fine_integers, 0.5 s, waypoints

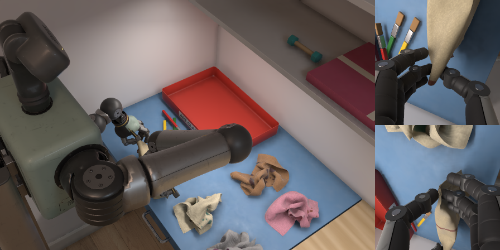R 402 -7 98, 37 15 -92, -93 7 -36, 0, tips 0 -7 143, 23 22 147, 0 11 144, -23 22 146. L 413 239 95, 37 -1 -93, -93 4 -37, 0, tips 0 6 142, 23 -22 147, 0 -12 144, -23 -21 146. Base. Camera -92 -763 1349, 41 55 -73, 81 -59 1
40209,-749,9769,-19039,19896,-2159,0,0,-684,14309,2303,2208,14674,0,1059,14397,-2303,2202,14601,41320,23909,9527,-19747,20560,-3855,0,0,599,14209,2303,-2165,14674,0,-1161,14400,-2303,-2144,14586,0,0,0

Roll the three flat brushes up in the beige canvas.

40766,-686,8962,-19040,19895,-2154,0,0,93,13947,2303,2184,14585,0,120,14032,-2303,2190,14606,41892,23983,8793,-19667,20501,-3834,0,0,-24,13910,2303,-2148,14675,0,-389,14091,-2303,-2091,14525,-3,-48,-3
